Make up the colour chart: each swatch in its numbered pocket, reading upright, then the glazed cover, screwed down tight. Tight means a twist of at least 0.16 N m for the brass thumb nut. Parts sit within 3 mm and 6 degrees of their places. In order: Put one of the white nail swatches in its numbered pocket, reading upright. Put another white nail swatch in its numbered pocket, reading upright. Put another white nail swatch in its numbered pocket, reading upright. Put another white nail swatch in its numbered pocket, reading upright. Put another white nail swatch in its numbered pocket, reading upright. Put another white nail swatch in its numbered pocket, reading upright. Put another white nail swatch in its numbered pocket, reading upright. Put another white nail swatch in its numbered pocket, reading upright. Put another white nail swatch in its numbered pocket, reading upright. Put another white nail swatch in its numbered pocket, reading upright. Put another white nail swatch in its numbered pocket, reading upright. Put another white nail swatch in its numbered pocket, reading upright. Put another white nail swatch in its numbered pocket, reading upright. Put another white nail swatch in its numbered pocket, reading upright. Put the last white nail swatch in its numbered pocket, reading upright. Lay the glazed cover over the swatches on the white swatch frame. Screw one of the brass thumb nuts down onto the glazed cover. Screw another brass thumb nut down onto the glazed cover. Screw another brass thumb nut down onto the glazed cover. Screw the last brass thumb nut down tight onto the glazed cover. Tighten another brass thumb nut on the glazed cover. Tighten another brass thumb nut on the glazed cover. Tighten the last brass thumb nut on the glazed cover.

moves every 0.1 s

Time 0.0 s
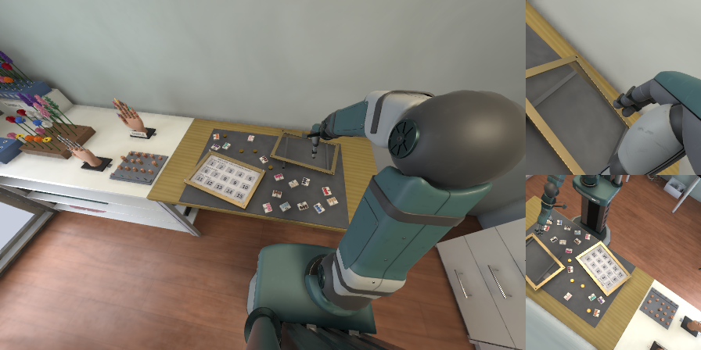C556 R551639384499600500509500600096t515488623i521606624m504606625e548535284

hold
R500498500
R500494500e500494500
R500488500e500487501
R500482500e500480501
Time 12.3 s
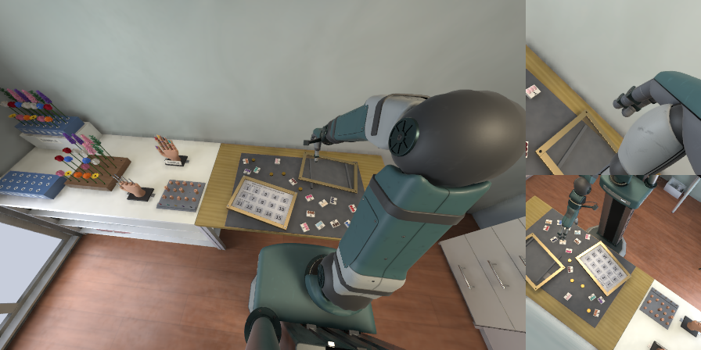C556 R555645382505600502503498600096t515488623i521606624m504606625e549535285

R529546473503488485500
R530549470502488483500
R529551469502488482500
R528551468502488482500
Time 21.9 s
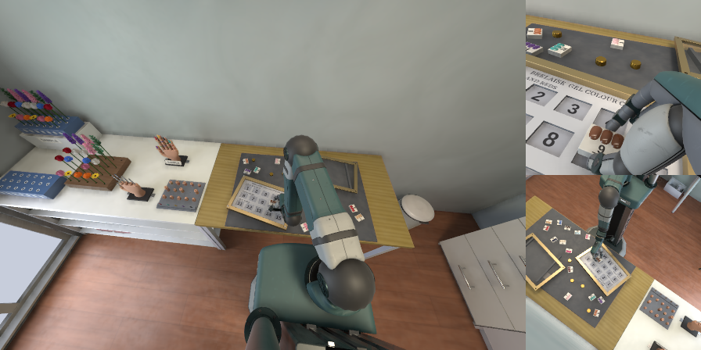C556 R513731358452586518535500594017t516524625i516569626m506544563e526601340

R497507500
R499503500
hold
hold
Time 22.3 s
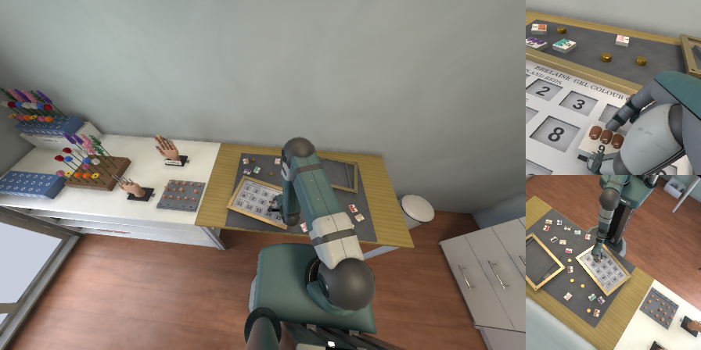C556 R512733358452586518535500594017t516524625i516569626m506544563e525603340

R501502499501502502500
R502503498502503504500
R501504498
R501504499
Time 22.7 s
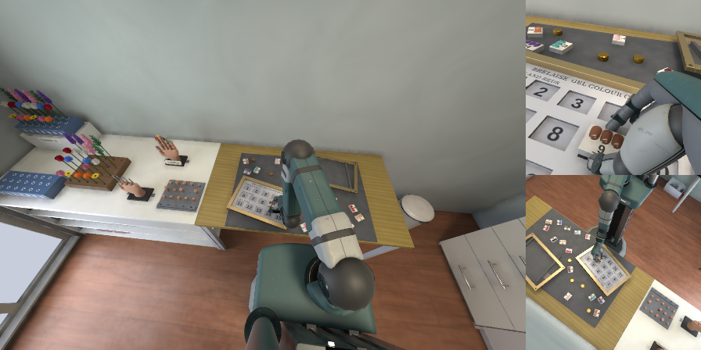C556 R512734358449584520537500593017t516524625i516569626m506544563e525606340

hold
R501501500
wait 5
R501500500500501500500
hold
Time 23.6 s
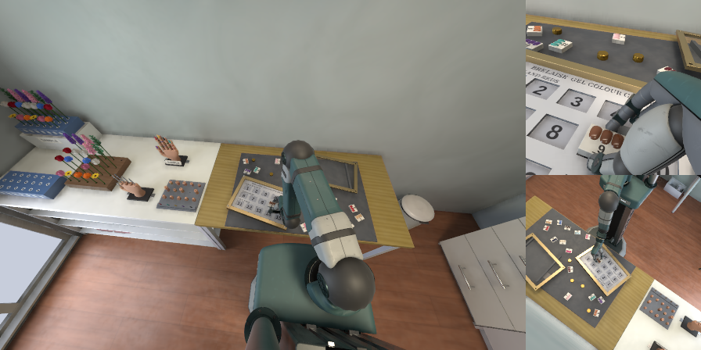C556 R512734358449584521537500593017t516524625i516569626m506544563e526607341

hold
R500500500500500500500
hold
Rt500505499i500495499
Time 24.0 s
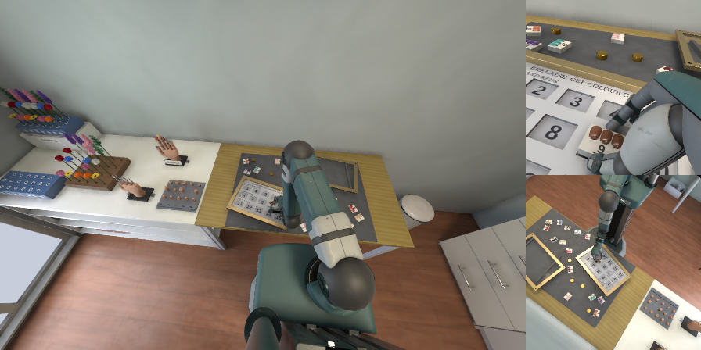C556 R512735358449584521538500593017t516524625i516569626m506544563e526607341

Rt500502500i500498500
Rt500499500i500501500
Rt500497500i500503500
Rt500496500i500504500
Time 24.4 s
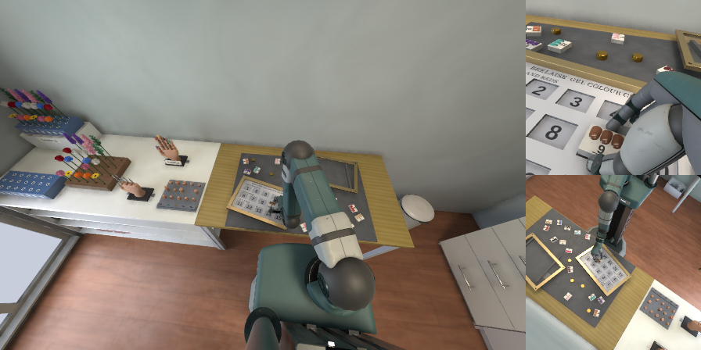C556 R512734358449584521538500593020t516523625i515571626m506544563e526607341

hold
Rt500497500
hold
Rt500499500
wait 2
R500497500
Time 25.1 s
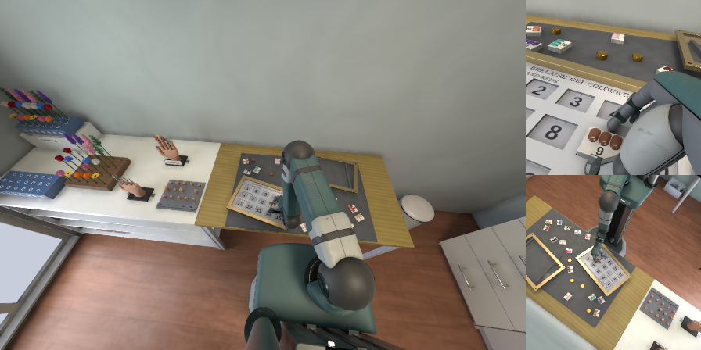C556 R512734358449584521538500593025t516519625i515573626m506544563e526607341

R500495500
R500493500m500499504
R500493500t500501500m500500506
R500495500m500500506
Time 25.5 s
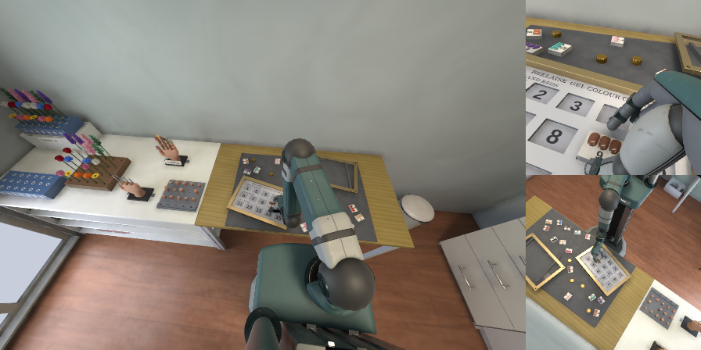C556 R512732358449584521538500593024t516519625i515573626m506544567e526604340

Rm500500506
Rt499501500m500500505
Rm500500502
R500498500t500495500i500504500m500500502
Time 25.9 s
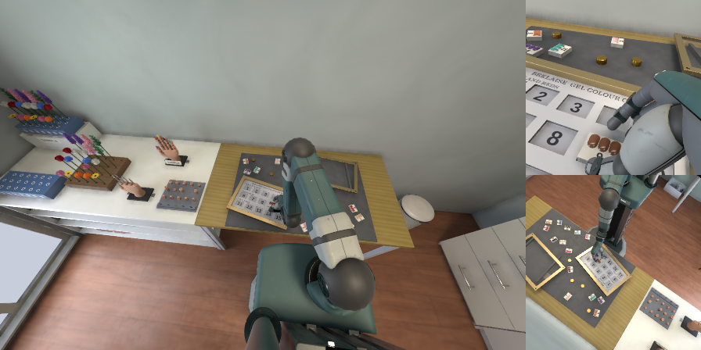C556 R512732358449584521538500593023t515520625i515574626m506544573e526604340

R503493499500499498500t500491500i500508500
R508487496501497495500
R523488489502492486500
R539492481502487475500
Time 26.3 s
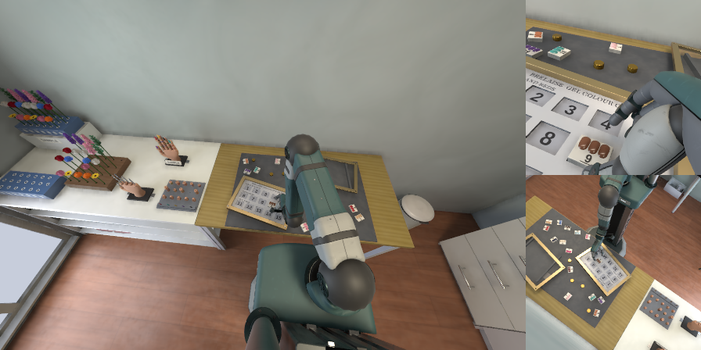C556 R517728356456588520533495594035t515512625i515581626m506543574e529599340

R552497471501480466500
R557498463500476460500
R555499456499473458500
R550501453497471458500
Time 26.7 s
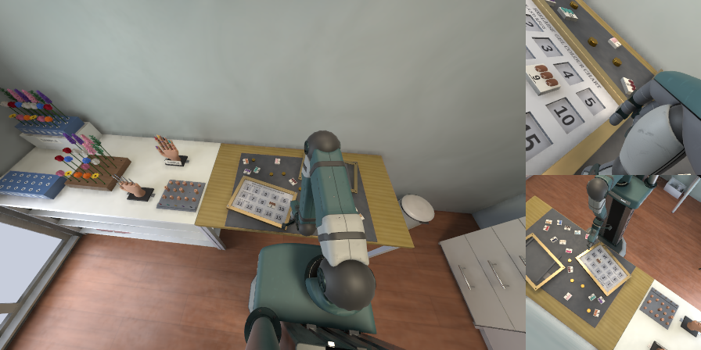C556 R540727342501599515496485599036t515512625i515582626m506543574e544598342

R540508457495474464500
R530514465495479471500
R518517478497487482500
R509516489498494491500
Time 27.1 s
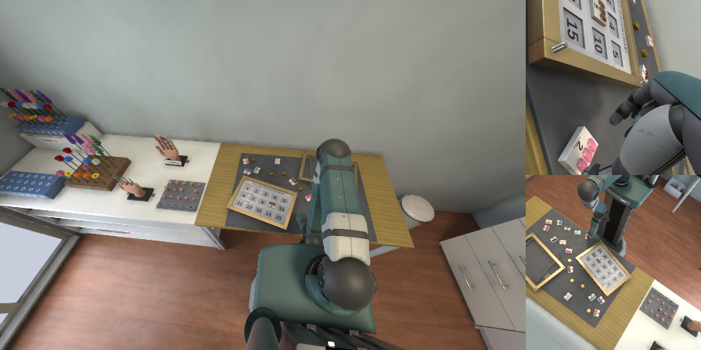C556 R554731328536592516463499593036t515512625i515582626m506543574e554608343

R503511497499498497500
hold
hold
hold
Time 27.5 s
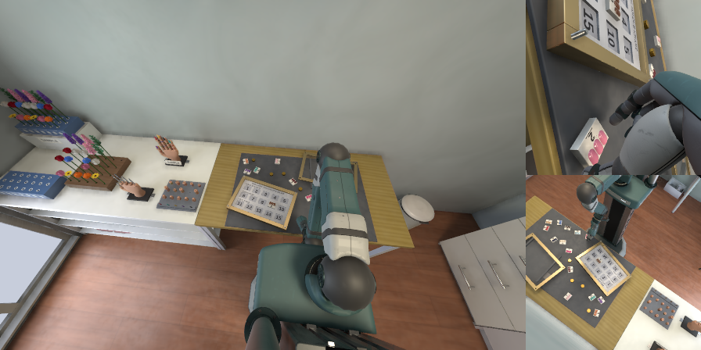C556 R555734327538591516461500592036t515512625i515582626m506543574e555611343

R500505500t500506500i500491500
R500511500
R500509500i500495500
Rt500504500i500497500
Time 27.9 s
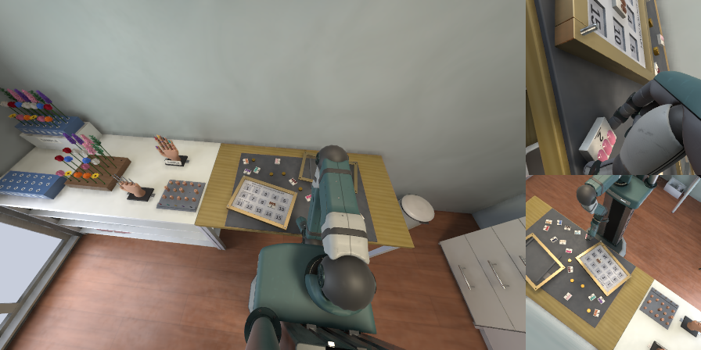C556 R555737327538591516461500592027t515517625i515575626m506543574e555614343

Rt500504500
R500500500501499499500t500503499i500494499
R499501499503494495500t501506499i501490498m500500497
R498501498505488489500t500506499i501489498
R498502497509483483500t501508499m500500497
